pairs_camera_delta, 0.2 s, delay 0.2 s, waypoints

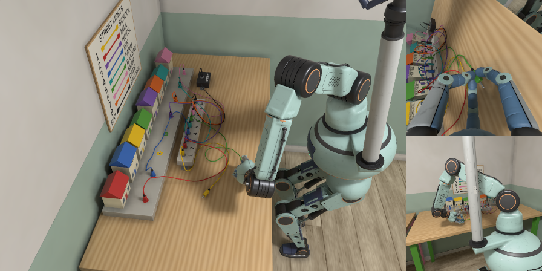R 151 119 1310, -10 -15 98, 9 98 15, 3, tips 0 -6 144, 12 5 147, -10 1 146. Base. Camera 1790, -2 -72 -69

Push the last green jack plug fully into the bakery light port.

position x=+4 y=+14 z=+10 rotation rx=-0.3 ry=+0.2 rz=-0.1 grip=+1 thumb thumb_x=+0 thumb_y=+10 thumb_z=-6 index index_x=-22 index_y=-12 index_z=-15 middle middle_x=+22 middle_y=-7 middle_z=-14 | base forward=+0 left=+0 turn_left=+0.0
